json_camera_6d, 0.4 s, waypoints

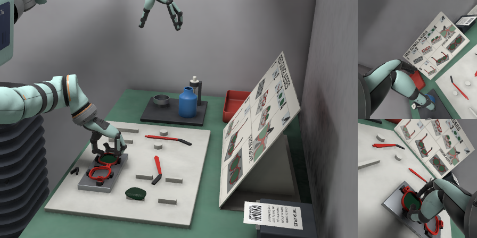R -180 97 1254, -3 91 41, 99 9 -13, 13, tips 15 21 92, 14 57 94, 5 37 62. L -52 -254 1323, -3 91 42, -99 -8 10, 81, tips 13 10 103, 18 -89 104, 3 -90 105. Base. Camera 1472, 3 -91 -41
{"right": {"position": [-0.180, 0.097, 1.254], "rotation": [0.159, -0.398, 0.904, 0.987, 0.093, -0.133], "gripper": 0.013, "thumb": [0.015, 0.021, 0.092], "index": [0.014, 0.057, 0.094], "middle": [0.005, 0.037, 0.062]}, "left": {"position": [-0.052, -0.254, 1.323], "rotation": [-0.125, 0.409, -0.904, -0.992, -0.078, 0.102], "gripper": 0.081, "thumb": [0.013, 0.010, 0.103], "index": [0.018, -0.089, 0.104], "middle": [0.003, -0.090, 0.105]}, "base": [0.000, 0.000, 0.000]}

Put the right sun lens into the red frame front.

{"right": {"position": [-0.180, 0.071, 1.243], "rotation": [0.159, -0.396, 0.904, 0.987, 0.092, -0.134], "gripper": 0.013, "thumb": [0.014, 0.022, 0.091], "index": [0.014, 0.057, 0.092], "middle": [0.005, 0.037, 0.063]}, "left": {"position": [-0.053, -0.255, 1.323], "rotation": [-0.125, 0.410, -0.904, -0.992, -0.076, 0.102], "gripper": 0.081, "thumb": [0.013, 0.010, 0.103], "index": [0.018, -0.089, 0.104], "middle": [0.003, -0.090, 0.105]}, "base": [0.000, 0.000, 0.000]}
